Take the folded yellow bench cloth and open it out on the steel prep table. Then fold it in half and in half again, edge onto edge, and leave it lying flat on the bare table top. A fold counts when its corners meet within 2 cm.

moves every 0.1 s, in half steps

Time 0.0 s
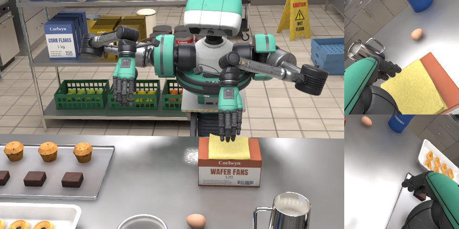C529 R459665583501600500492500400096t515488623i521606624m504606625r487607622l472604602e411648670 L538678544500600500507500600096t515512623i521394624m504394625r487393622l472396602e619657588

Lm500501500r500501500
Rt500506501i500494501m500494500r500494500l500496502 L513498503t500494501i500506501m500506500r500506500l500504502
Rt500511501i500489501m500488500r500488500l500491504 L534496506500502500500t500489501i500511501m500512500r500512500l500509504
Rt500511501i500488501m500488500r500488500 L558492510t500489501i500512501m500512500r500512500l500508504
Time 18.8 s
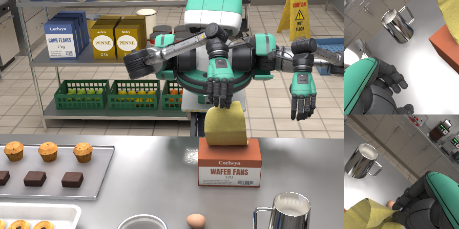C529 R535645528501598480507480402000t514539625i521552626m503549626r487547622l472549609e466641597 L598671554500600500517500599027t515474624i521433625m504432625r488431622l473429610e660660627

R434436467483474496500
R427446464483472496500e441504519
R424454461484472496500
R422468457485472498500
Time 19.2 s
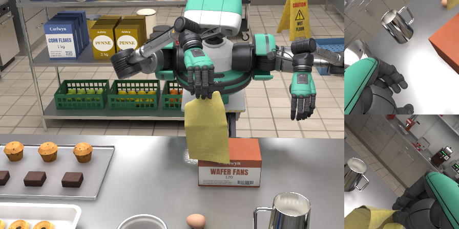C529 R519634520509595469525468409000t514539625i521552626m503549626r487547622l472549609e455642601 L597671554500600500517500599027t515474624i521433625m504432625r488431622l473429610e660660627

R421488456487472497500
R420512452493474498500
R422532451498478499500
R427550456500480500500
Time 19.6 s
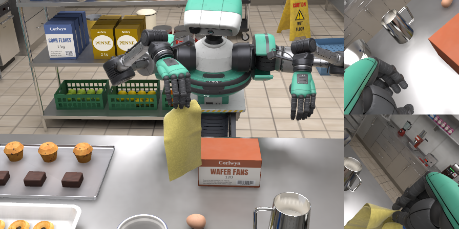C529 R503637510516593467541463416000t514539625i521552626m503549626r487547622l472549609e447649603 L597671554500600500517500599027t515474624i521433625m504432625r488431622l473429610e660660627

R432560467500482500500
R442570492502488501500
R448576515505494503500e455538526
R458576537507496504500e446536538
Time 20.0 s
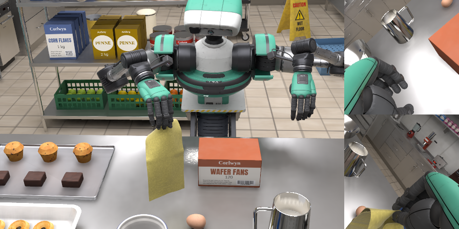C529 R490653509517594470547465419000t514539625i521552626m503549626r487547622l472549609e440657606 L597671554500600500517500599027t515474624i521433625m504432625r488431622l473429610e660660627

R465574552507498504500 L497498503
R469572559509500504500 L478500503500502500500
R468566561512500505500 L453500503500506500500
R464562564514500507500 L425500504500510500500
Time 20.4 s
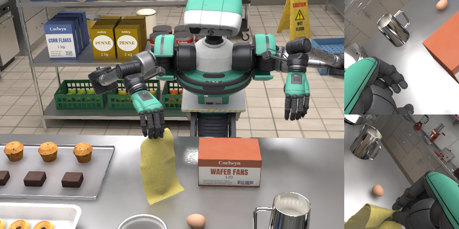C529 R483668522513596476549473417000t514539625i521552626m503549626r487547622l472549609e429665617 L591671554500600500519500598027t515474624i521433625m504432625r488431622l473429610e659660624

R463560567515500509500 L407500506500512500500
R461558569515500509500 L399502508500514500500
R461558569516500506500 L399502508500514500500e451494436
R463556569516500506500 L399502508500514500500
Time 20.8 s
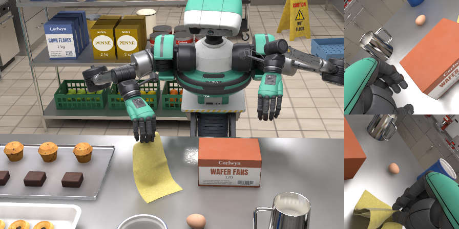C529 R475681537508599486550484415000t514539625i521552626m503549626r487547622l472549609e420668629 L569671556500600500529500596027t515474624i521433625m504432625r488431622l473429610e649660610

R463556569515500509500 L401500508500514500500
R463556569515500509500 L401500508500512500500
R463556569514498507500 L401502508500512500500
R462552571514498507500 L399502508498514500500
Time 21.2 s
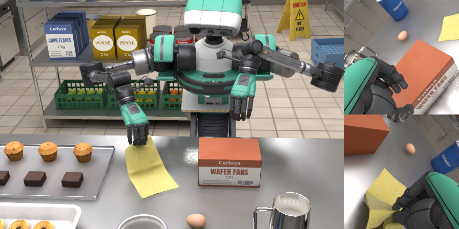C529 R467693552502600496551495414000t514539625i521552626m503549626r487547622l472549609e414668643 L548672557501600501538499592027t515474624i521433625m504432625r488431622l473429610e635659597

R458546574516500508500 L399502508499514502500e426488458
R457534578519500510500 L401500508500514502500e427486464
R457522578519500510500 L405500507500512500500
R465512566516500508500 L421502507498510500500
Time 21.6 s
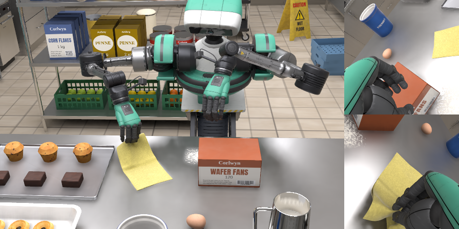C529 R458700569495600508551509414000t514539625i521552626m503549626r487547622l472549609e410663657 L527672558501600500547499588027t515474624i521433625m504432625r488431622l473429610e619656589

R475506547512500507500 L444500506499508502500
R489502523 L472500503
R498500507
hold
